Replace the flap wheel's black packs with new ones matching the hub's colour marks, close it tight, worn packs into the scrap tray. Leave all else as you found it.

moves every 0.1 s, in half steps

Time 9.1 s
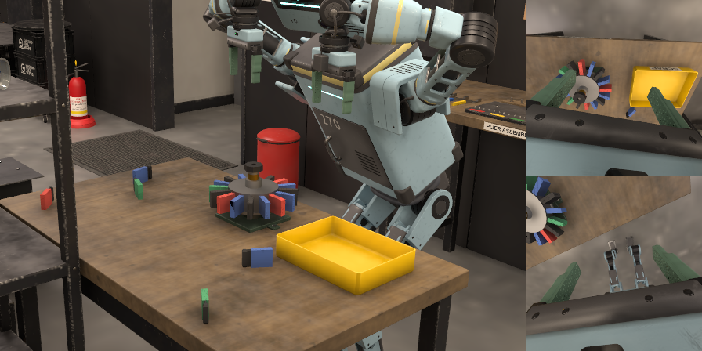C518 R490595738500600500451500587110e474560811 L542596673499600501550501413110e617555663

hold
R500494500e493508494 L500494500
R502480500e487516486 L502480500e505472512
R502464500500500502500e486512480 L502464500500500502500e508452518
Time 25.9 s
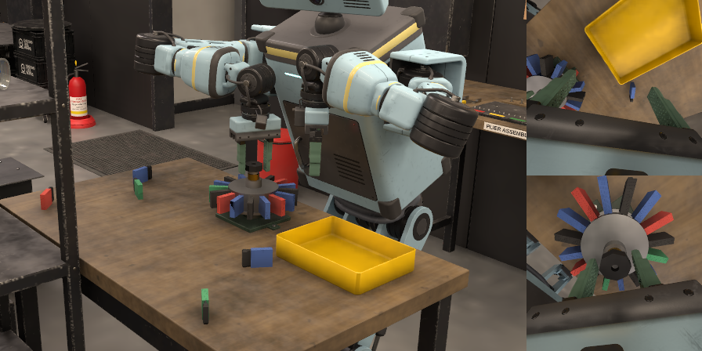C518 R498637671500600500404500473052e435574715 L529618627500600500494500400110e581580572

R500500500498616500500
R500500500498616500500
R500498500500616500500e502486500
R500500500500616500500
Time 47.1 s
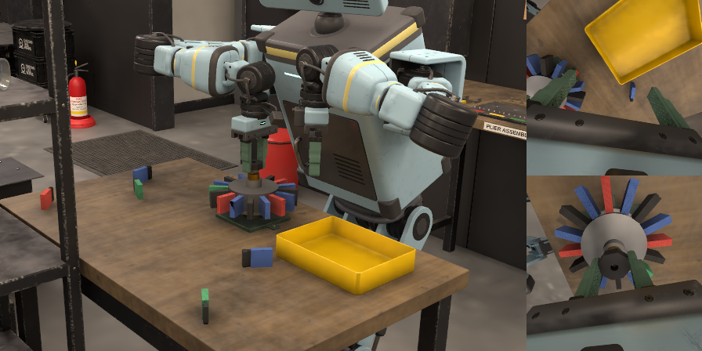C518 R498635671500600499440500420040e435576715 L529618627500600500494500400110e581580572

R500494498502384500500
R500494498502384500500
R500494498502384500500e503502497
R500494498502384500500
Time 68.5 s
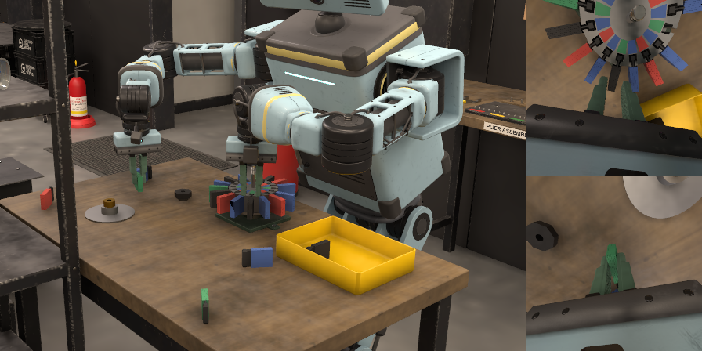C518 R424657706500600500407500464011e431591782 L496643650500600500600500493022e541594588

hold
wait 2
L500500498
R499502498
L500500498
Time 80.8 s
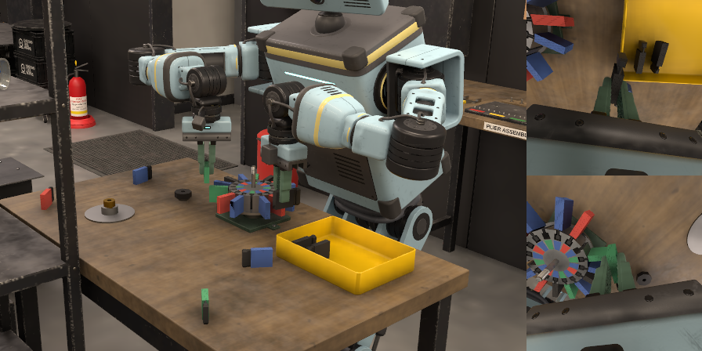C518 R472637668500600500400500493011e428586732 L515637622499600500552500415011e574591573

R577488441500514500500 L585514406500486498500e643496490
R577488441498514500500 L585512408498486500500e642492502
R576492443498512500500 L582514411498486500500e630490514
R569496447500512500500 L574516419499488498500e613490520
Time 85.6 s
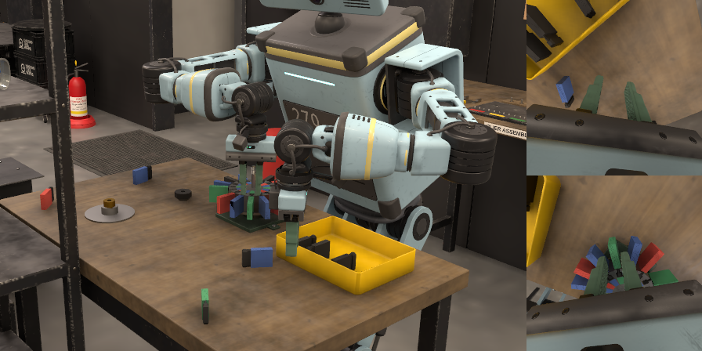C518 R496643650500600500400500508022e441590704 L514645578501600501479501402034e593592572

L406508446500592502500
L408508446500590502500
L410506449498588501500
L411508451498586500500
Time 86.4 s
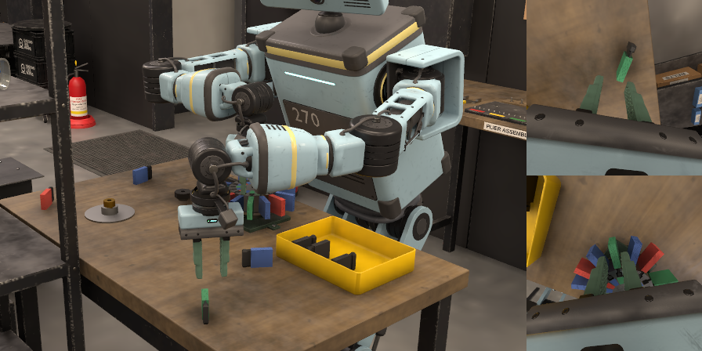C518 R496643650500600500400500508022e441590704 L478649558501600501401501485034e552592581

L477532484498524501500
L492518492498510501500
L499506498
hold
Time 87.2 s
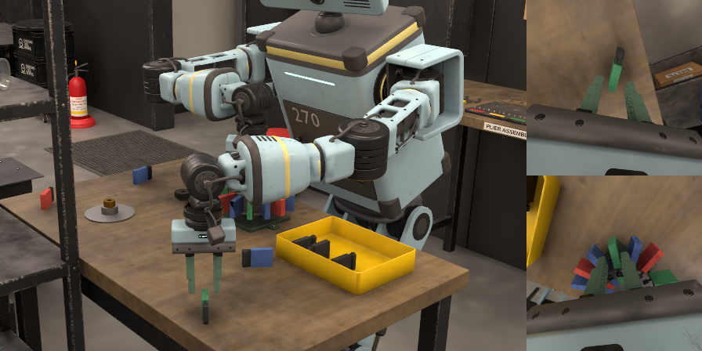C518 R496643650500600500400500508022e441590704 L476655556500600500400500490034e548595584

L499532498500498500500
L500534500
L500530500
L500518500
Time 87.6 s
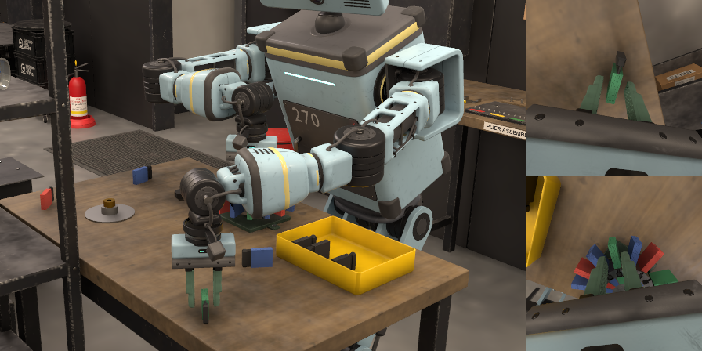C518 R496643650500600500400500508022e441590704 L476662556500600500401500490034e546599585

hold
L500500500
L500500500500500500466
hold
hold
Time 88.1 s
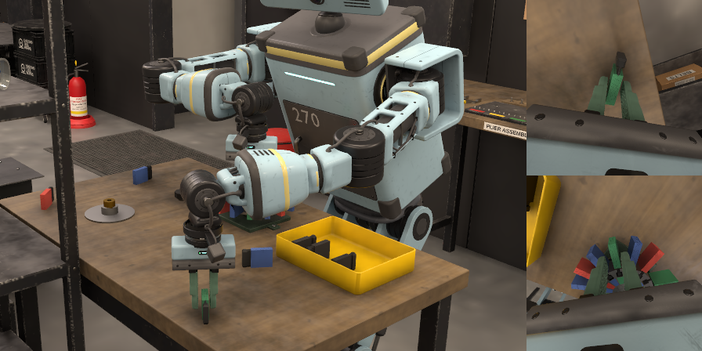C518 R496643650500600500400500508022e441590704 L475662556500600500401500490014e546599585

hold
hold
hold
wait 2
R481500520500504500512 L501474502500502500500
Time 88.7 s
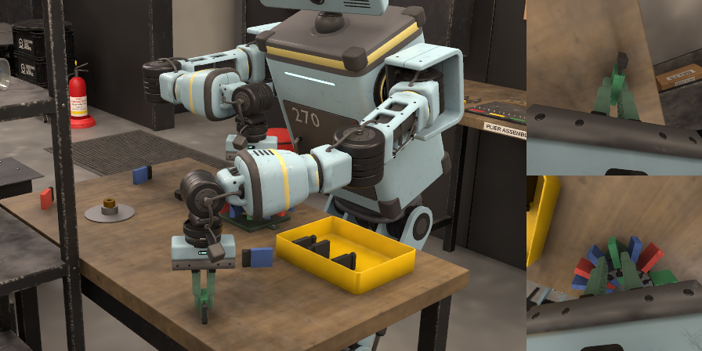C518 R496643650500600500400500508022e441590704 L475662556500600500401500490011e546599585

R458500543500508500500 L504448509500504500500
R440500567500512500500 L512442534500514500500
R428500581500514500500e451496599 L522454561500526500500e548478473
R426500582500516500500e454494608 L532466584500538500500e557484471
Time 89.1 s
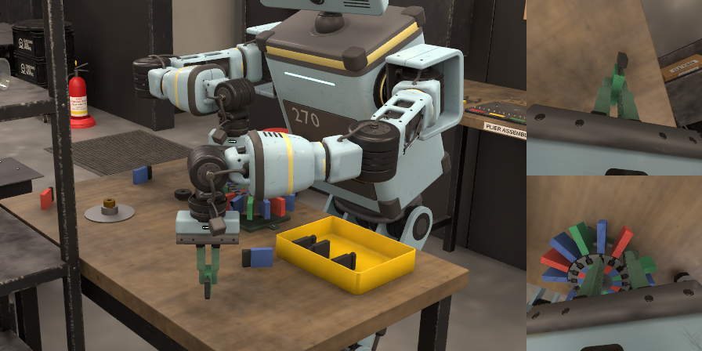C518 R484643663500600500401500516034e432590720 L478651563500600499400500501011e553594580

R429500579500516500500e465494609 L539476600500544500500e553492476
R428502581500516500500 L544482612502548499500e546496483
R423500584500514500500 L545480618502552499500e534494488
R423504586502516500500 L544482620502554499500
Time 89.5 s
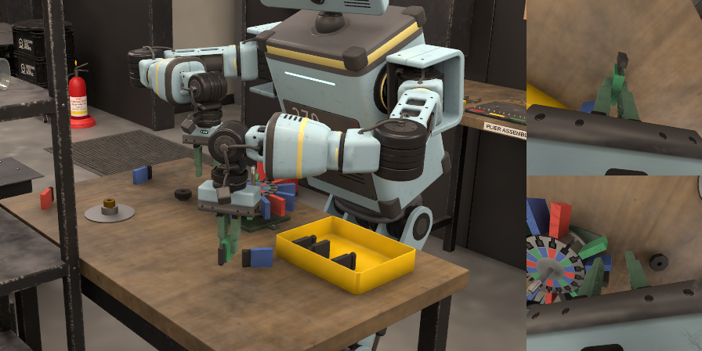C518 R468643681500600499404500528034e426589747 L487647587500600499407500536011e564593576

R423504586502516500500 L546482621500554498500
R423506586502516500500 L546482621500552500500
R421508585500516500500 L544482620502552500500
R423508584500516500500 L544480620502552499500e478492505
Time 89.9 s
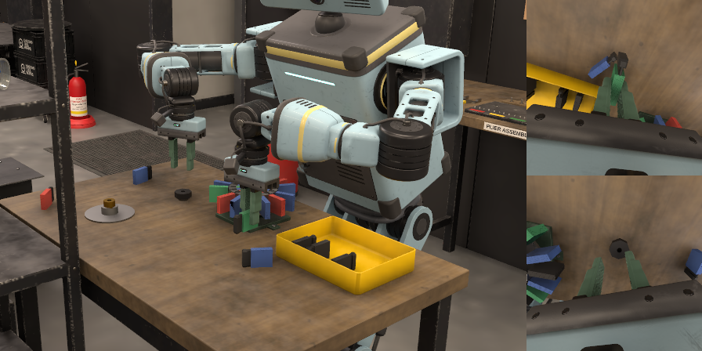C518 R451645701500600500408500539034e429589775 L497643613499600499428500570011e565592576

R423508584502516500500 L544480620502554499500e464488512
R421508585502516500500 L544482622500554498500
R423510584500516500500 L544482620500552500500
R424512582500516500500 L544482620502552500500
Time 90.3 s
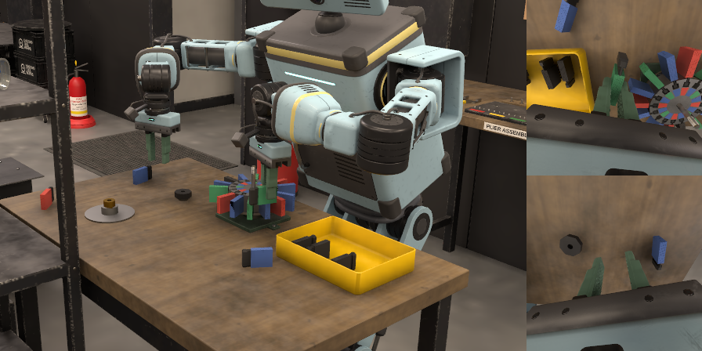C518 R434647719501600500414501550034e438588796 L507639639500600499461501592011e555591579

R426512581500516502500 L544480620502552499500
R446520561500512502500 L542482614502550499500
R468530535500506500500 L538488604500546500500
R484524515 L528504577500534500500
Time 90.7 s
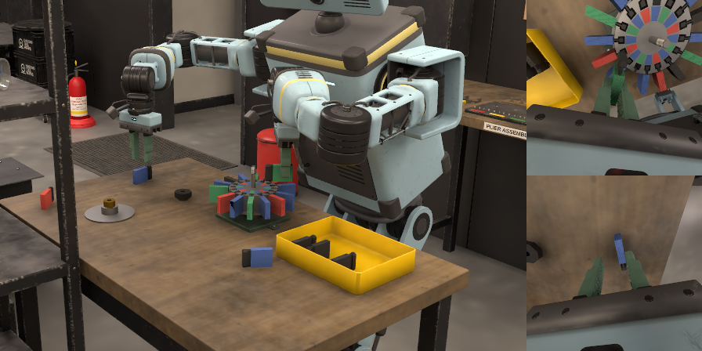C518 R422651733500600500418501558034e445587806 L517635664500600499498501600011e537589590

R495510503502502500500 L518520544502520499500
L508520518502508499500e489508510
hold
hold
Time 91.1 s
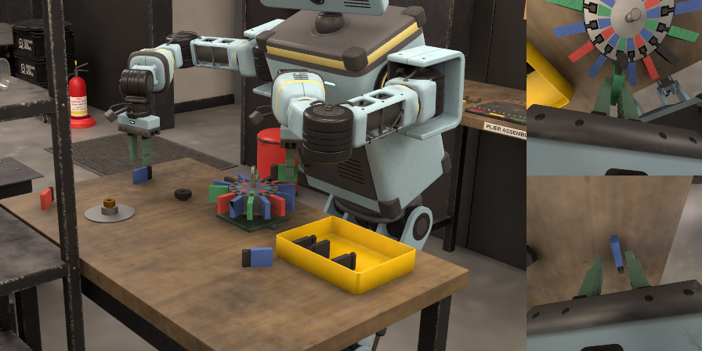C518 R421652733500600500419500558034e445587806 L519638670500600500507500600011e532591594

hold
hold
R496508501 L502508499
R493518502 L504516499
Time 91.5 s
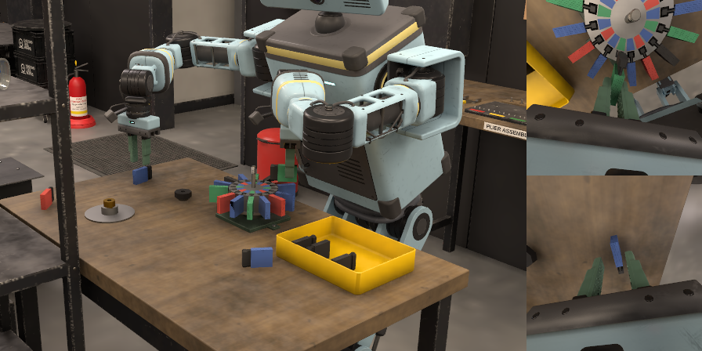C518 R421653733500600500419500558034e445587806 L519639670500600500507500600011e533591594

R496528501 L504528501
R498534501 L500538500
R500534500 L500544500
R500530500500500500466 L500544500
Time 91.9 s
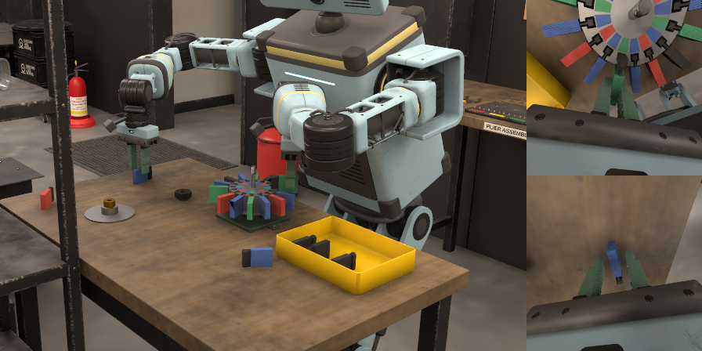C518 R420660734500600501419500558034e444589805 L519646670500600500507500600011e533596594

R500518500 L500546500
R500506500 L500542502
L500526502
hold
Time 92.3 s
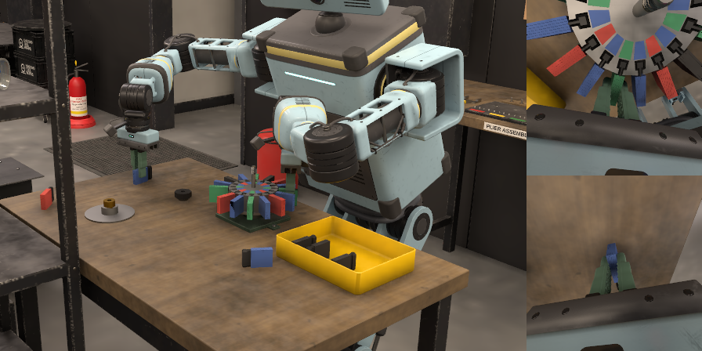C518 R420662734500600501419500558011e444589804 L519653670500600500507501600011e534600594

hold
L500500500500500500500
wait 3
L498500500500500500510
hold
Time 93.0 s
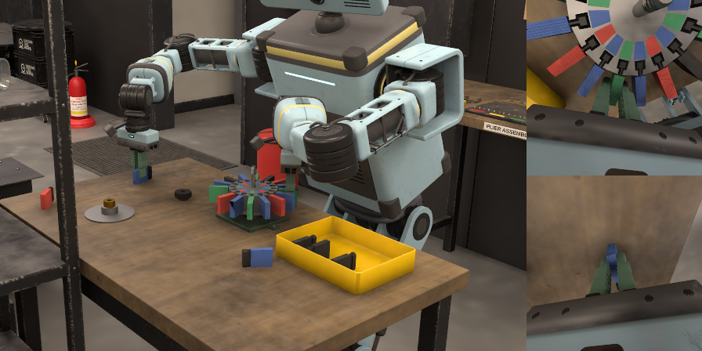C518 R420662734500600501419500558011e444589805 L519653670500600499507501600020e534600594

hold
hold
R500494500 L502492500
R500476500 L502474500
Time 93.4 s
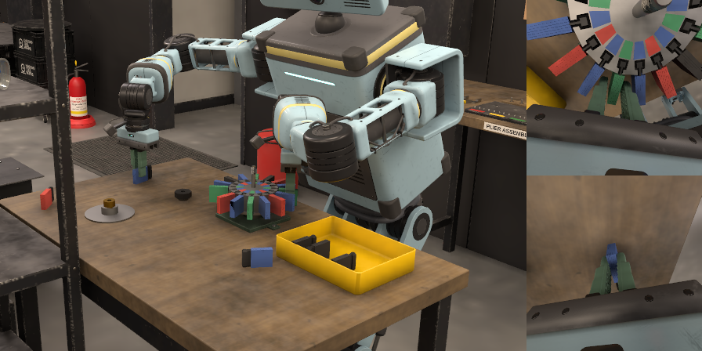C518 R420661734500600500419500558011e444589805 L519652670500600500507500600021e534600594

R500466500 L500452502500498500500
R500480500 L497436503500494498500
L491436512500480498500
R500500500 L481454528500454500500
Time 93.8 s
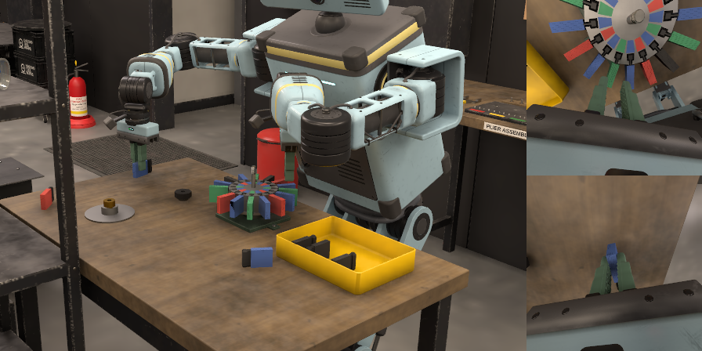C518 R420657734500600500419500558011e444588805 L518639672500600500495500600021e531592595

L474476545500428500500
L469494556502412499500
L467504560502406499500
L465510559500404500500
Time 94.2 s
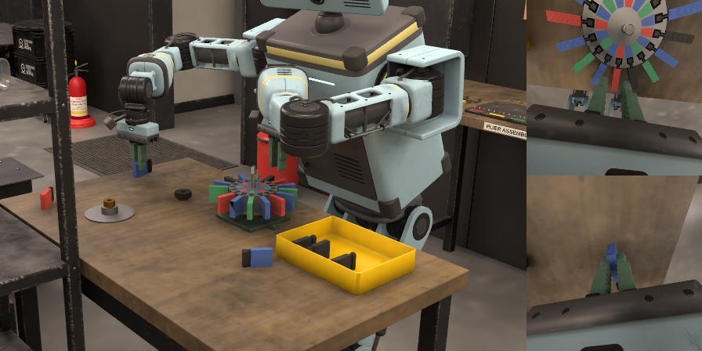C518 R420657734500600501419500558011e444588805 L511638684500600500434500575021e522591606

L468516552500416500500
L481526536500442500500
L491528518502466500500
R500500500 L496516507502486500500
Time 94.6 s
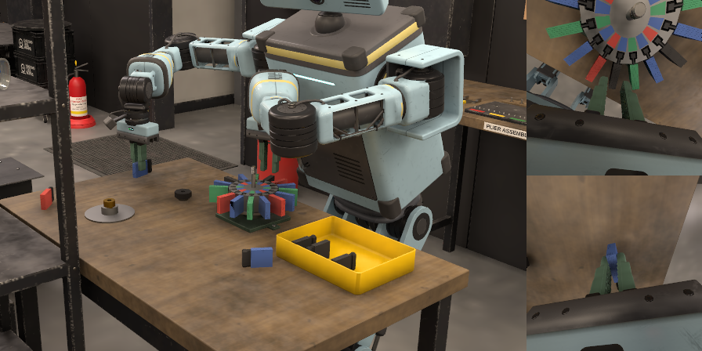C518 R420657734500600500419500558011e444588805 L507643691500600500411500545021e517595614

hold
hold
L500508500
L500518500
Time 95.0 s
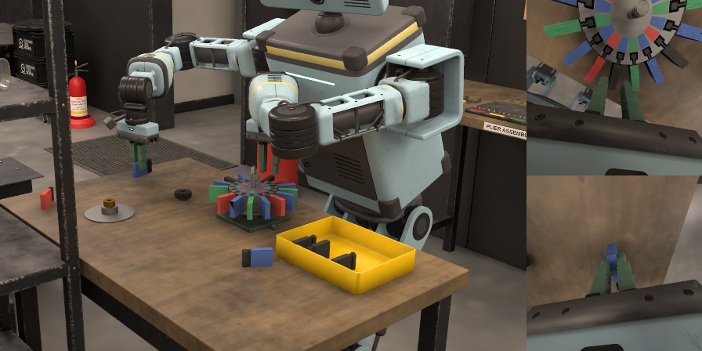C518 R420657734500600500419500558011e444588805 L507645691500600500411500545021e517595614

L500526500
L500530498
L500530500
L500526500
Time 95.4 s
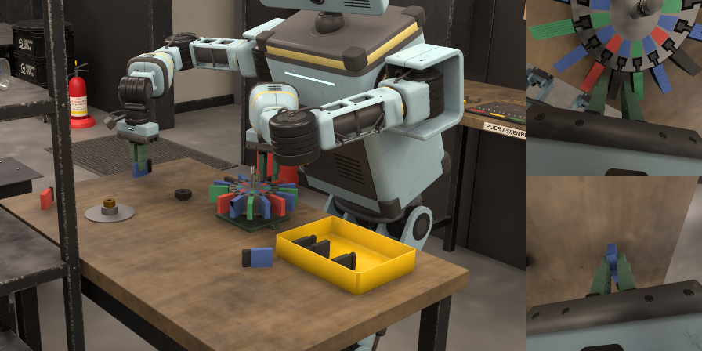C518 R420657734500600500419500558011e444588805 L507651691500600500411500545021e518599614

L500514500
hold
hold
L502500500500500500479
hold
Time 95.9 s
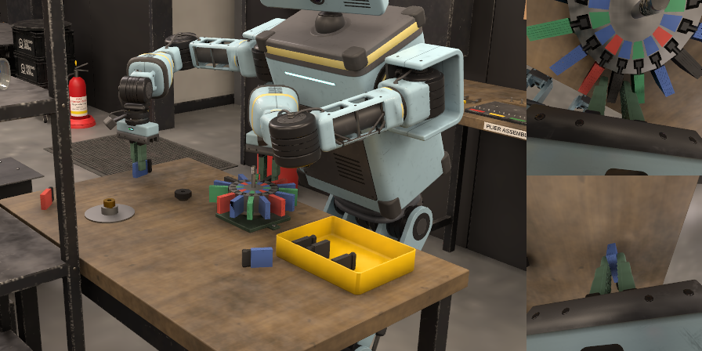C518 R420657734500600500419500558011e444588805 L507652691500600500411500545014e518600614

hold
hold
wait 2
R518492478500506500500 L500480500
R538484456500512500500 L500460500
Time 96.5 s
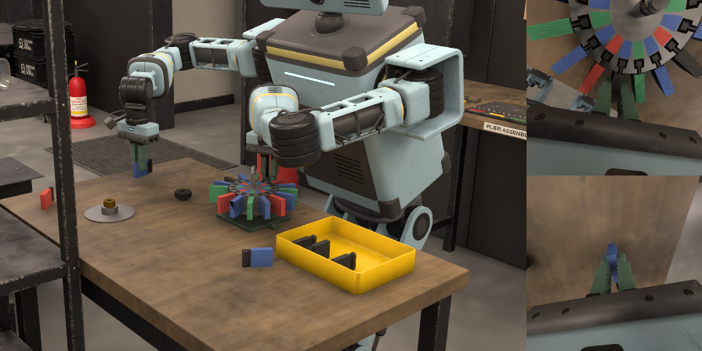C518 R421657732501600500420500560011e444588804 L507651691500600500411500545011e518599614

R553476437500516502500 L500444500
R562472427500520500500 L500440498e493458502
R567472422500520500500 L501434494
R567472422500520500500 L503440486498502501500
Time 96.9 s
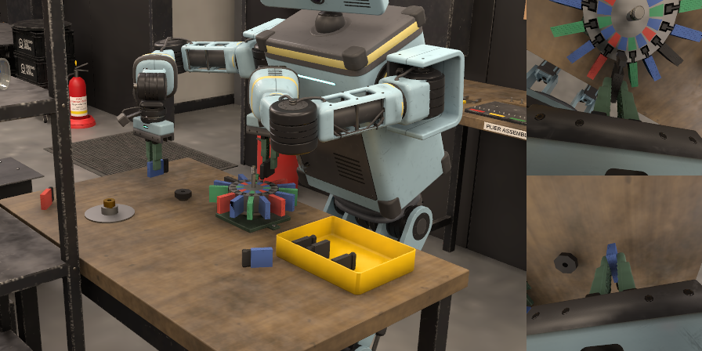C518 R434651716500600500429500570011e436590793 L507638690500600500411500545011e517591614

R565472421500520500500e461502418 L513462466498504500500
R565470421500522500500 L523480440500508500500
R565470421500522500500 L533496411500512500500
R565472421498520500500 L539510392500514500500
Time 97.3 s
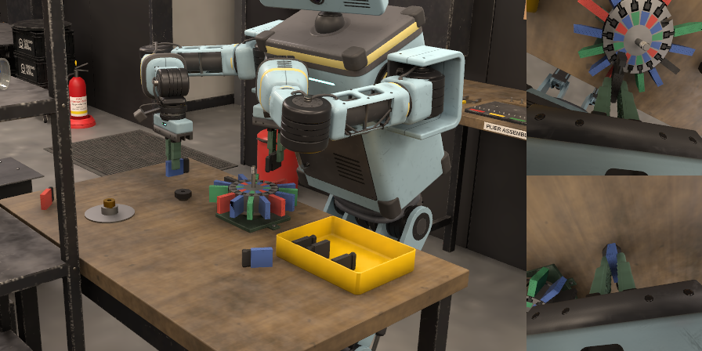C518 R449644699499600500441499581011e428591773 L512633678500600500414500550011e525589602

R565472421499520498500 L543514385498514500500
R565472421500522498500e489492388 L543514385498516500500
R567474422500522500500e498488384 L540514382498516500500
R567478422500520500500e505490388 L536514379498516500500
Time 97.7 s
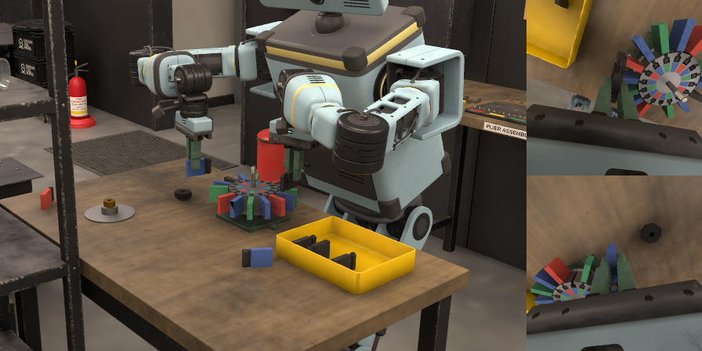C518 R463638682500600500455500589011e426590748 L521636652500600500420499560011e551592582

R565480421500520500500 L535514377498516500500
R560486426500520500500 L537514377498514500500e656498461
R544504447498514500500 L545512386498514500500e652492478
R526520469498508500500 L553512394498516500500e648490494
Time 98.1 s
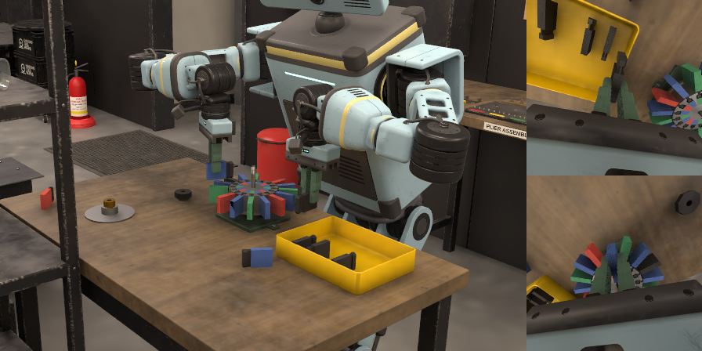C518 R476636666500600501467499594011e430589727 L530638626500600501427499569011e585592572

R511518488 L553514402498516500500e636490507
L543516410498514500500e610490515
L529526433498510500500e573498514
L515532465e537506509
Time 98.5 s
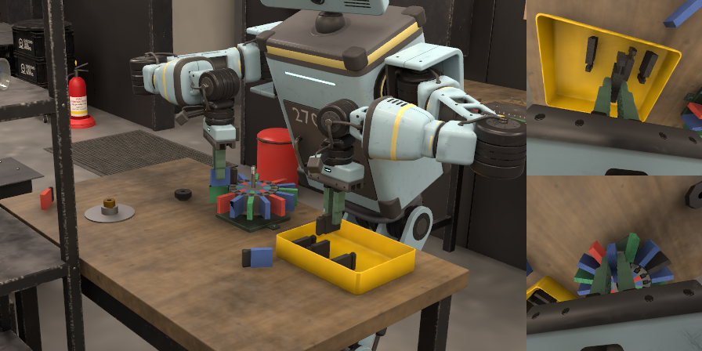C518 R477639665500600500469500595011e430591726 L539643607500600500435500576011e609590575

L506520485e513504505
L501508496500502500500e501502502
Le500500500
L500500502500500500500
